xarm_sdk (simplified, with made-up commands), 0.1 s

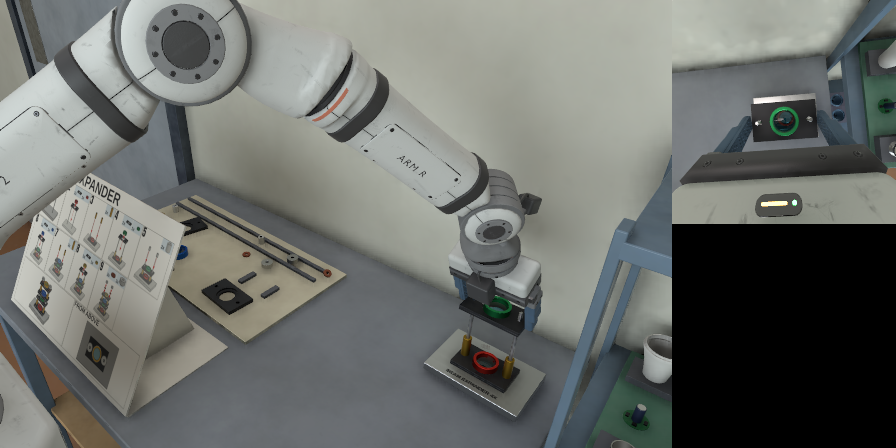R 691 -352 147, 42 -1 -91, -1 -100 0, 94. Base. Camera 93 -557 629, 65 57 -51, 66 -75 0
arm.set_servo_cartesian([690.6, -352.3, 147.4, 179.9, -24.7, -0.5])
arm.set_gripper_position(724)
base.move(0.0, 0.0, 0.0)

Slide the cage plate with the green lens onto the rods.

arm.set_servo_cartesian([689.9, -351.7, 125.7, 179.9, -24.7, -0.5])
arm.set_gripper_position(647)
